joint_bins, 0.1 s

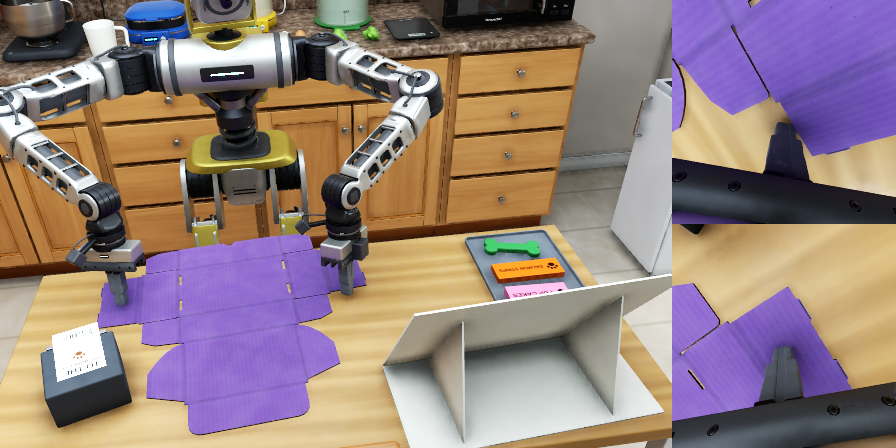R joints 94 50 -116 101 -101 61 -109, 478 -246 17, 19 1 -98, -27 -96 -6, 0. L joints 90 40 -110 90 -99 64 -72, 518 204 14, 18 1 -98, -79 59 -15, 0. Torso joints 393. Base. Camera 1459 75 840, -81 10 -57, 13 99 -3

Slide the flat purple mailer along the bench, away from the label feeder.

136 130 120 142 125 128 141 0 131 135 127 138 126 129 128 0 125 128 128 128
